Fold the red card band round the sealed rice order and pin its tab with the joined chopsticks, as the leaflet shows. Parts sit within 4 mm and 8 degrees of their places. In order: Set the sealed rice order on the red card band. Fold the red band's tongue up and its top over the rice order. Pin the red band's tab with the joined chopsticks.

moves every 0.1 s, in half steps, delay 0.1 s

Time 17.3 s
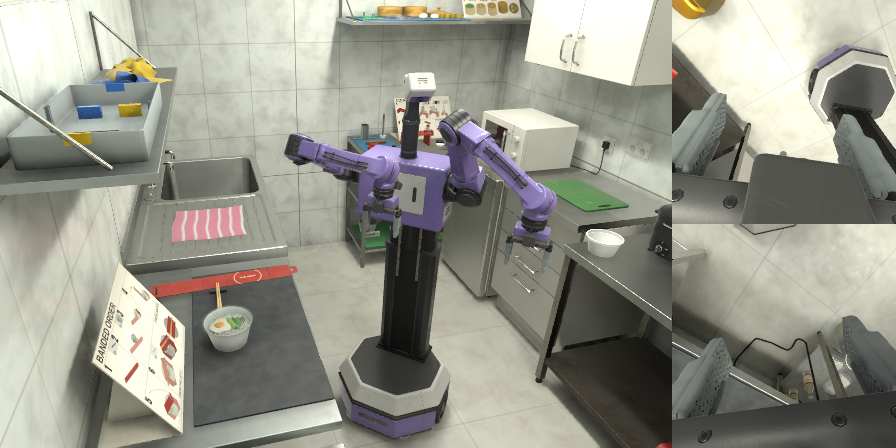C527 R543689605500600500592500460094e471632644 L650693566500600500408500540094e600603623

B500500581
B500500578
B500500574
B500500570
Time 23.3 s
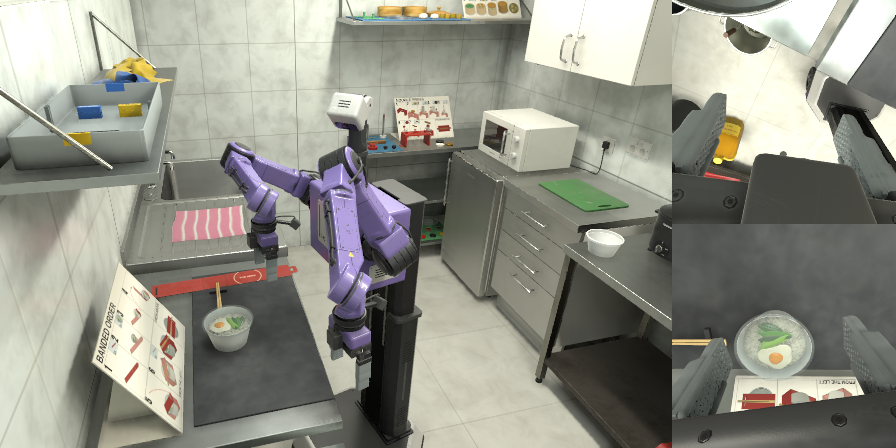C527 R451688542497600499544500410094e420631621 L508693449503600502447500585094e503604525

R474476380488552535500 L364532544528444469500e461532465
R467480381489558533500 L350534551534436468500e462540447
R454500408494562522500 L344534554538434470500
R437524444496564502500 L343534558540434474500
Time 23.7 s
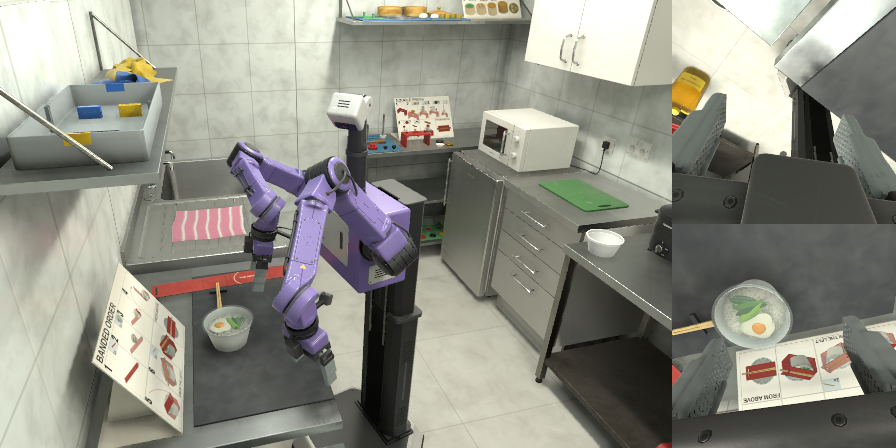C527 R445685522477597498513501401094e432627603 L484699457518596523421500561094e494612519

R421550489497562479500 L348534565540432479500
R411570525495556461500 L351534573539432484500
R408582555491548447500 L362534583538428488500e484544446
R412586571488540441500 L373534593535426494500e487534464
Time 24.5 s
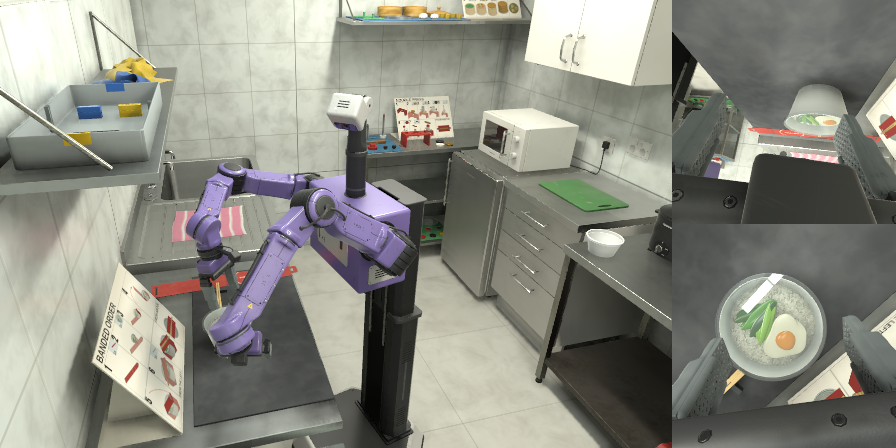C527 R420708535526596489462499407094e411653625 L444711486492578563401500487094e488621509

R419578581474530442500 L458542643507416504500e533440565
R425574575473528446500 L476544647503416503500e554430554
R438558560476524457500 L487544649500420500500e561432546
R456542544481518470500 L495540640500424500500e556444537
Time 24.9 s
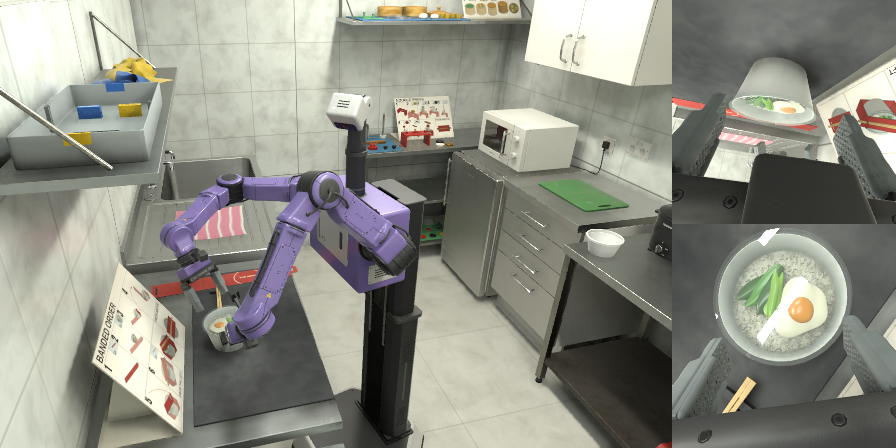C527 R408719546548583472449500414094e408665640 L438717506466575557414500449094e491614517

R473524524 L501534616499438499500e541462532
L505526585499452499500
L505516548
L504508522499486499500
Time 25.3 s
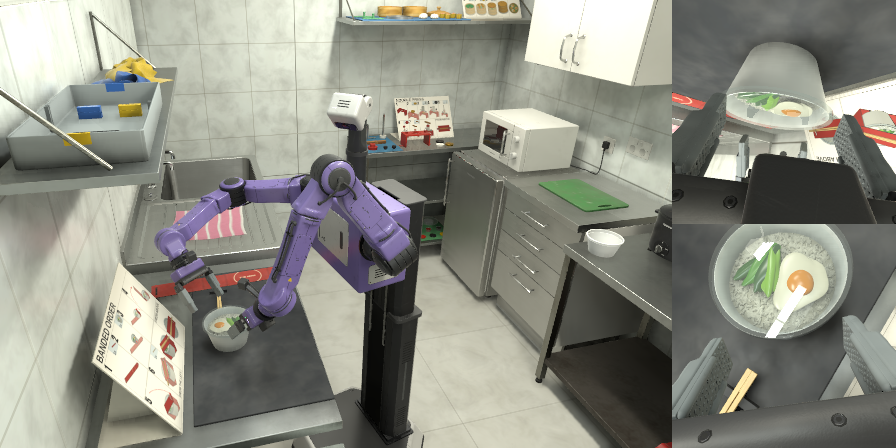C527 R404723551554576463444500417094e409671647 L438722524450575542436500423094e498607522

hold
hold
hold
R503514500 L499516501
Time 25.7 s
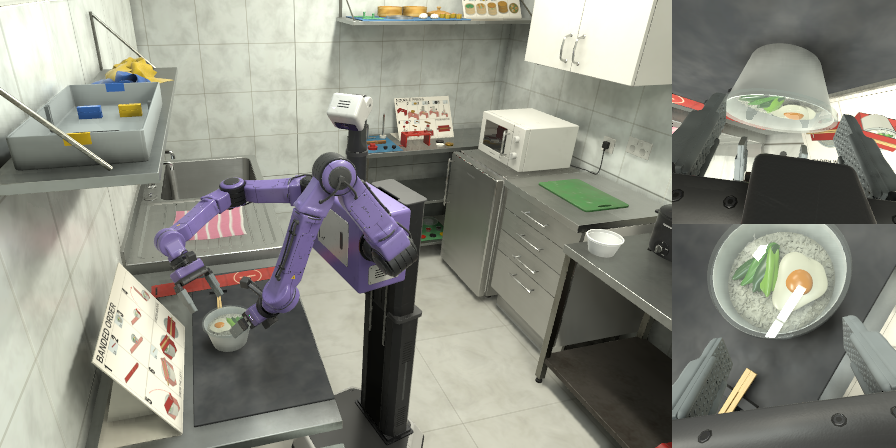C527 R404723551554576464444500417094e409671647 L438723526448576540439500421094e499607524

R505532497501500499500 L496534502
R509560492 L490562505
R515578486 L482576508e448554453
R524570482 L474570517500502500500e452552460
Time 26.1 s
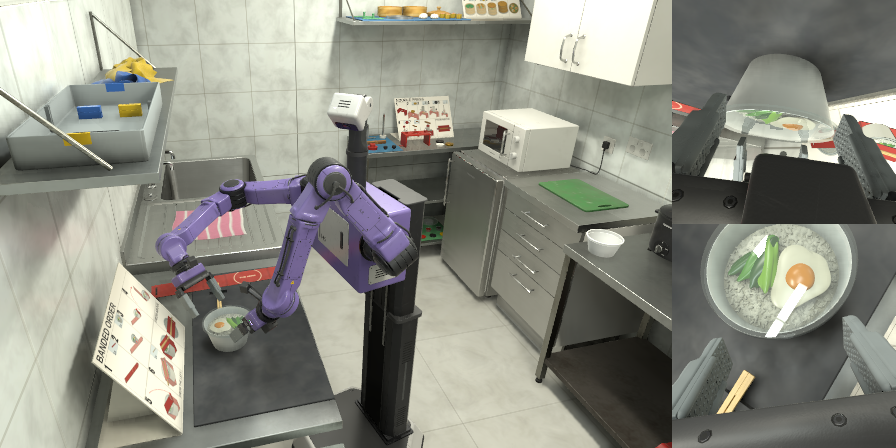C527 R405728550554576464444500417094e409673646 L437729527448576540439500421094e496609522

R533550478500502500500 L469548523
R531524480 L472524523
R525506484 L481506518
R514488491 L489488509
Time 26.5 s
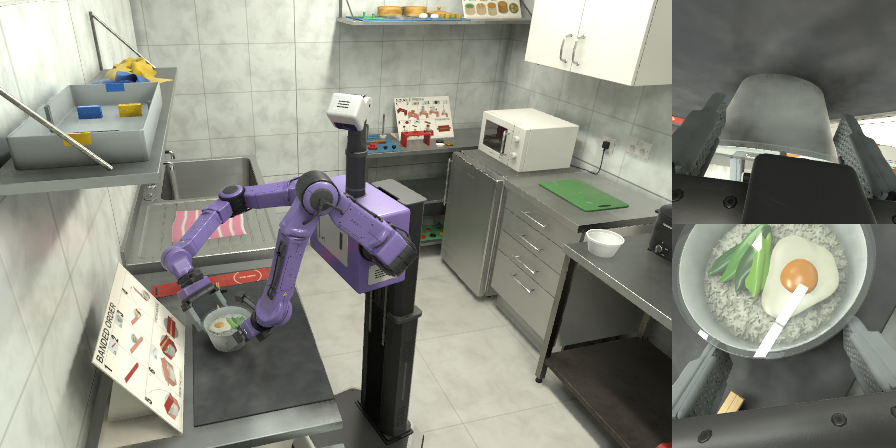C527 R410737547554576464444501417094e409678643 L432737530449576540438500421094e489617517

R509472492 L496472502
R516454488499508499500 L498454493501508501500
R523444486499518499500 L501444484503518503500e531472498
R533448484499528499500 L501448474503530503500
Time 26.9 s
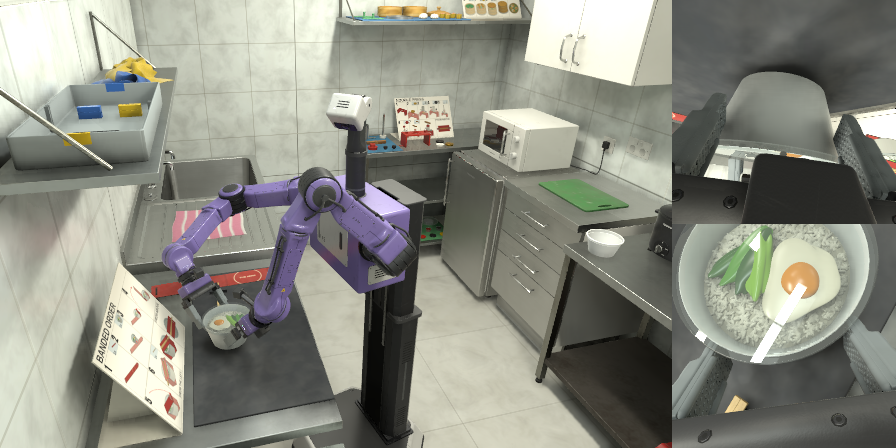C527 R410732546552576462441500419094e409676645 L432732528450576542436500423094e493613517

R536458484499536499500 L501460469501536501500
R537472482497538497500 L501474469501540501500
R537480482497538497500 L500484470501540501500
R537486482497536497500 L500490473501538501500
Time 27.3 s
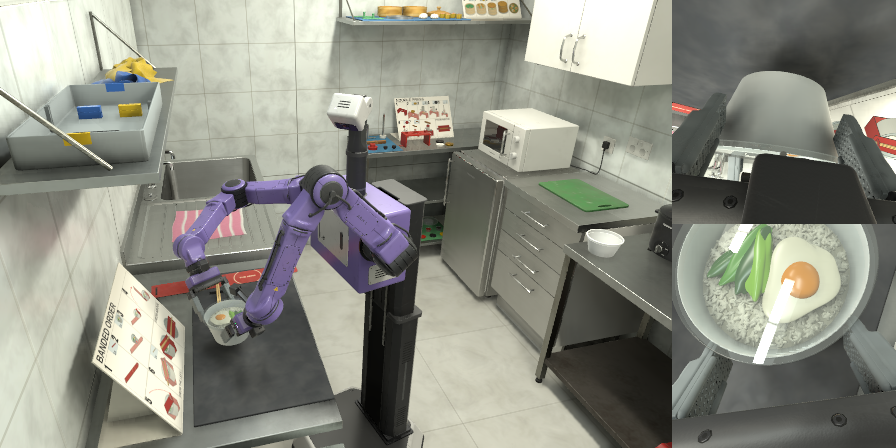C527 R415727544543576452425500433094e410675652 L433726523460576551422501438094e494613515

R537486482499536499500 L499490475500538503500
R537486482499534499500 L500490476500538503500
R537486482499536499500 L499490477501538501500
R537488480497534497500 L499490477501538501500e481522485
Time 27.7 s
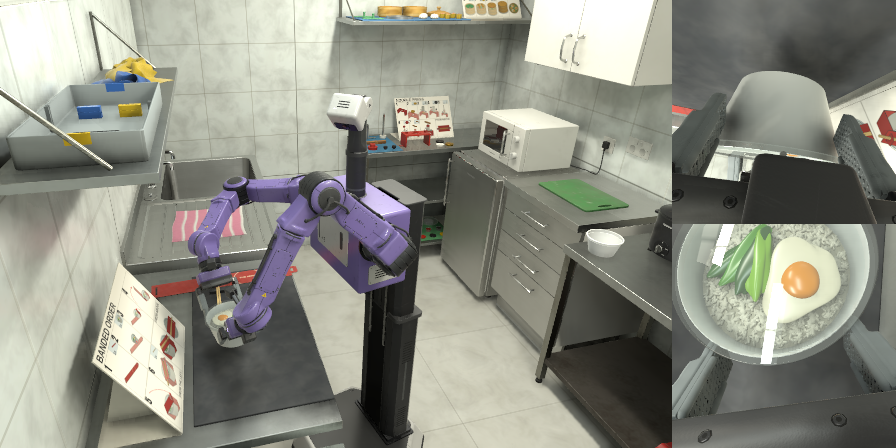C527 R420725542532577444413500450094e410673656 L433725517471576558411500455094e492616512

R537488480497534497500 L497492479501538501500
R537488477497534497500 L499492480501538501500
R538488478497534497500 L500492482501540501500
R538486475499534499500 L500492482501540501500
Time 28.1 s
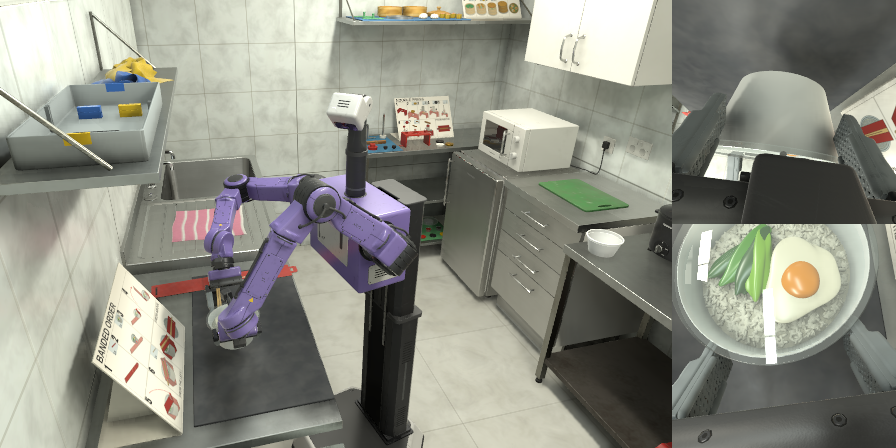C527 R425724539519576438405500470094e410672657 L433724513483576563403500474094e489620510

R538486475499534499500 L500492482501540501500
R537486474499534499500 L499492483501540501500
R537488474497534497500 L501492484501540501500
R535488473497534497500 L499490486501538501500
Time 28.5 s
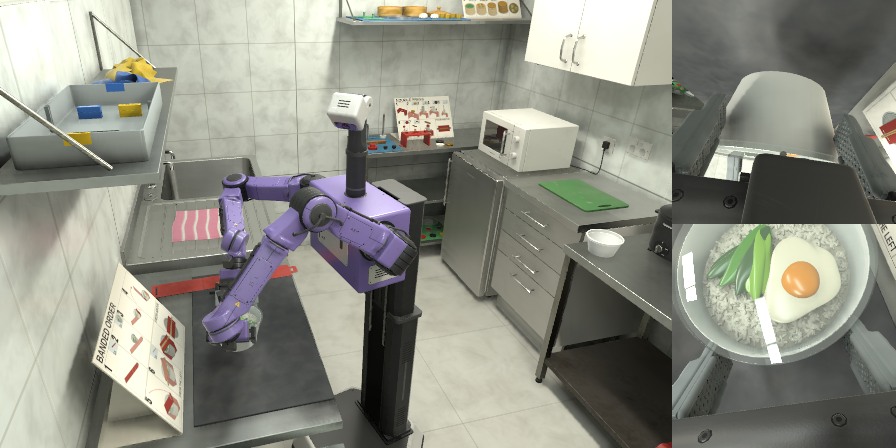C527 R430722536506577436400500490094e410670653 L433722508497576565400500495094e487624506

R537488471496532499500 L501490487501538501500
R535488470497534500500 L501490487501538501500
R534488468497534500500 L501492487501540501500
R534488468499534499500e496504435 L502492489503540500500
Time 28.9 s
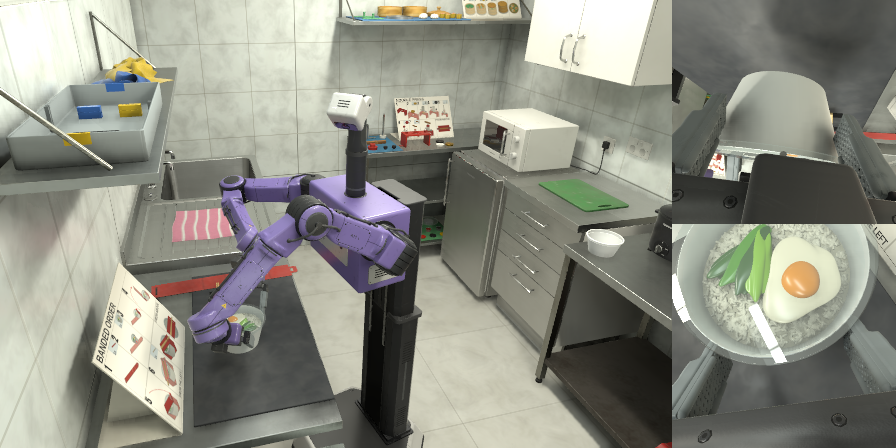C527 R435721533494576436400500508094e409670648 L432721505509576564401501513094e485627505

R532486467496534499500e499504432 L502492489503540500500
R534486466496534499500e502502426 L504492490503538500500
R532486464497534500500 L504492490501538501500
R532486464497534500500 L504490490501540501500
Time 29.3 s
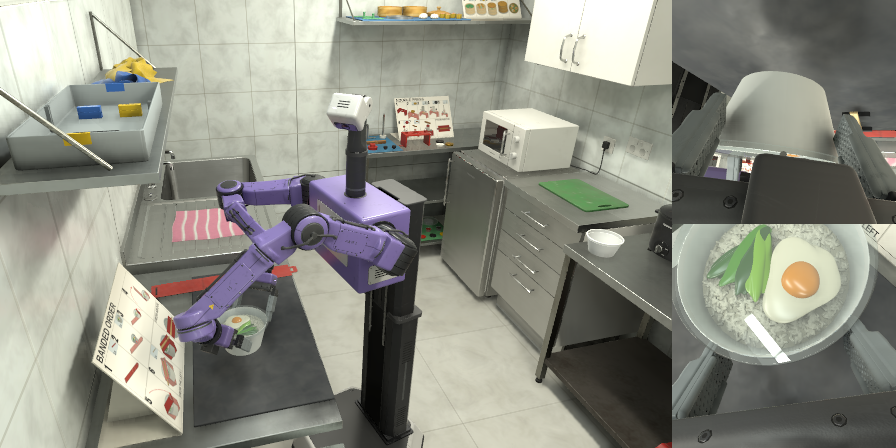C527 R441720529482576438404500529094e408670637 L432720502522576561406501533094e483632503

R531488463497534500500 L502492491503540500500
R529488464497534500500 L504492493503540500500
R528488463497534500500 L505492494503538500500
R528486463497534500500 L505490494503538500500
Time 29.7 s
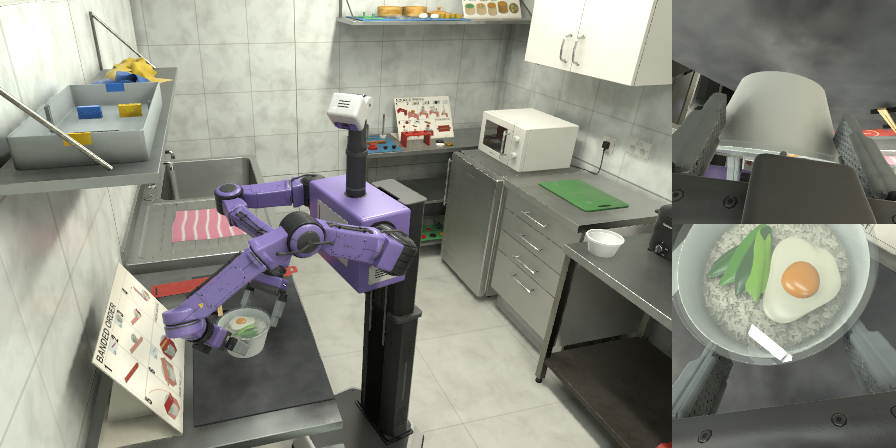C527 R447718524468577444413500550094e411667619 L432718500535576554416500554094e480638502

R528488460496534502500 L507490493503538500500
R529488456496536502500 L509490492501542499500
R530488452499540501500 L511492491501544499500e485520516
R535486443499542501500 L518490483501546499500
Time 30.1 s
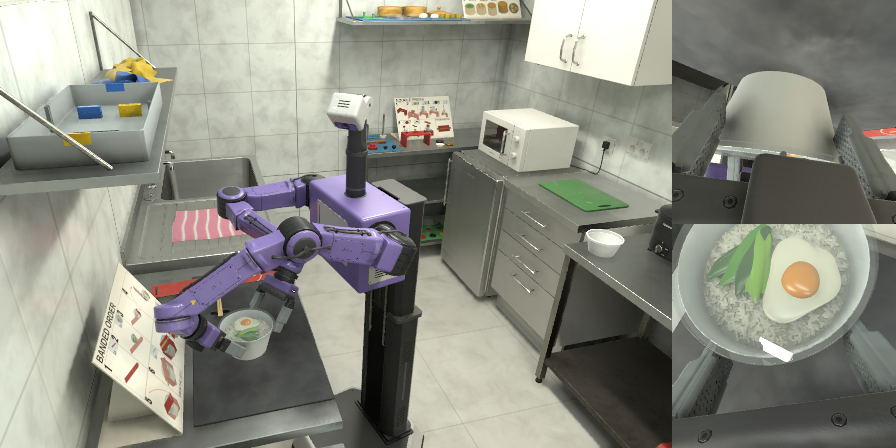C527 R452717518457576452426500567094e417663604 L432717498546576546429500571094e478641503

R538486437499540501500 L523492477501544499500
R536490439496528502500 L528494472501532499500
R530494449 L530498470
R517496467 L524500479
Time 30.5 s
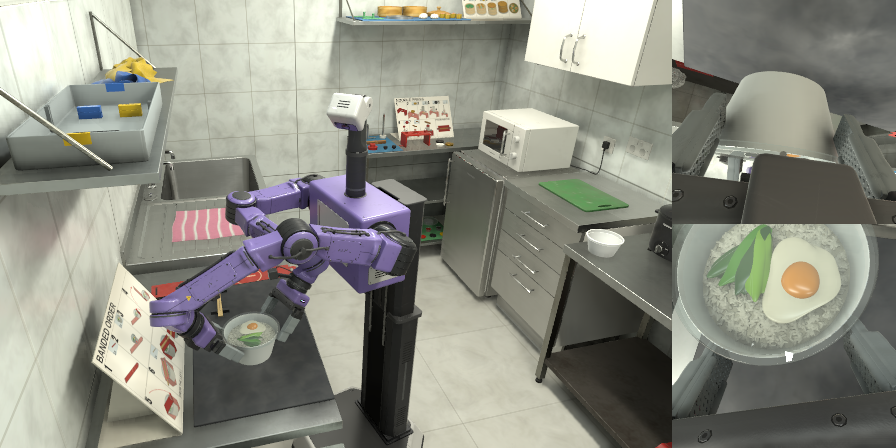C527 R458716510449577461439500579094e426661592 L435716494554576537444500583094e477643505

hold
R497496492
R494496495
hold
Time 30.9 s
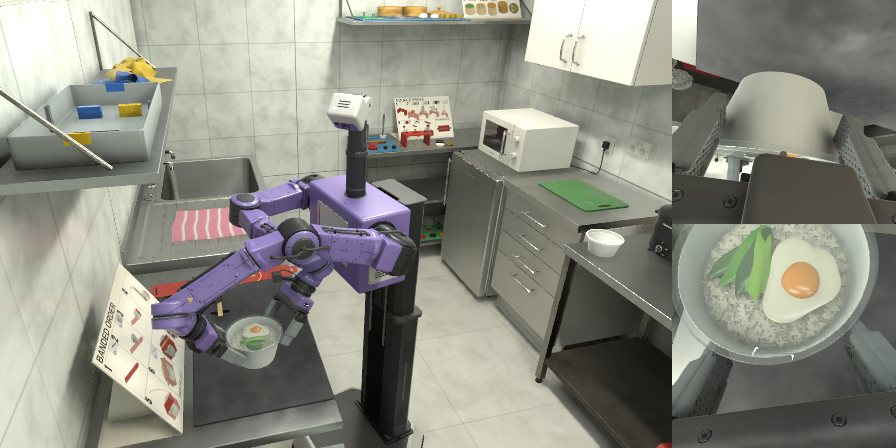C527 R459716508448576461440500580094e430662588 L437716491554576536445500583094e478642504

hold
hold
B500500498
B500500495
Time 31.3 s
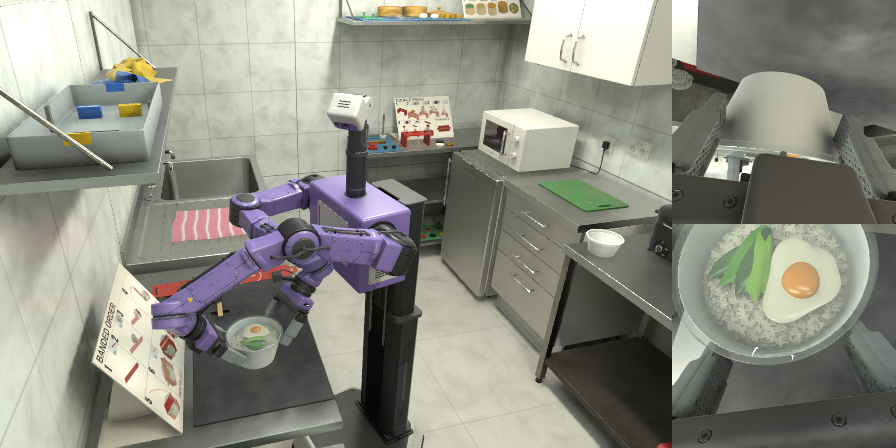C527 R460716507448576461440500580094e430662588 L437716491554576536445500583094e478642504

B499500491
B499500489
B499500487
B499500485
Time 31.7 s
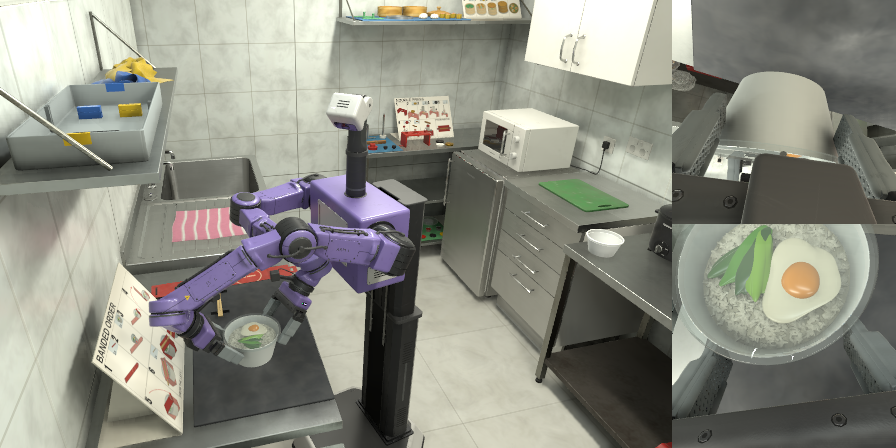C527 R458716509447576463442500581094e430662590 L435716494555576534447500585094e476642505

R494498495499498501500 B499500483
B499500482
B499500482
R493496496 B499500482
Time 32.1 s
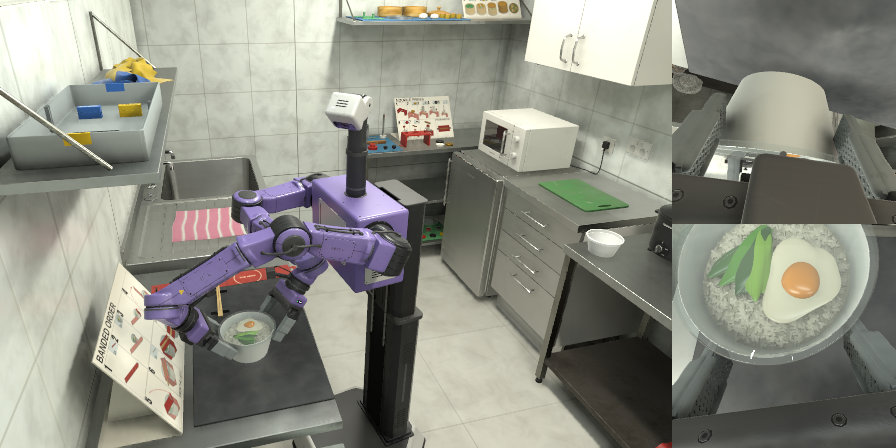C527 R454716513446577466447500585094e430662596 L430716499557576531451500587094e472642508

B499500482
B499500483
B499500484
B499500486
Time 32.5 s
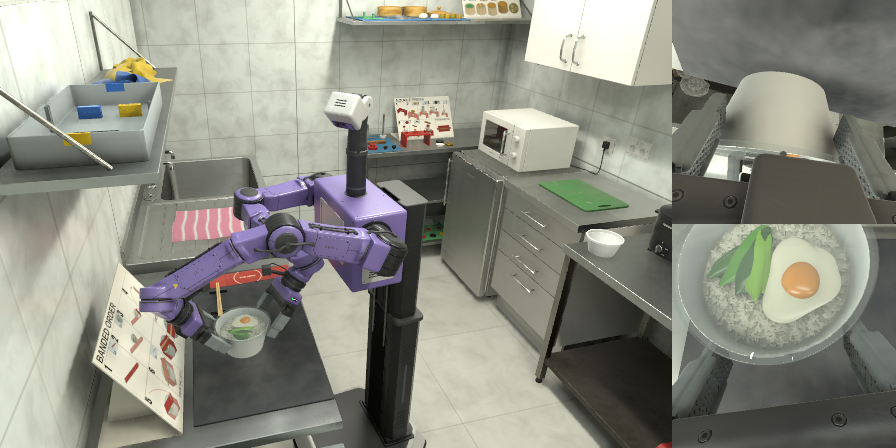C527 R451716517444577468450500587094e431662599 L426716503558576529455500589094e469642510

B499500488
B499500490
B499500492
hold
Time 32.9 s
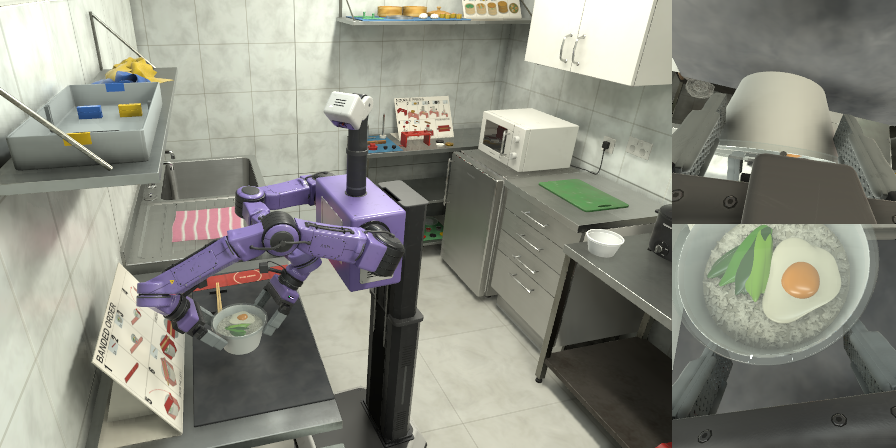C527 R448716519443577470453500588094e431662603 L423716507559576527458500591094e466642513

B500500498
B500500498
B500500496
B500500493
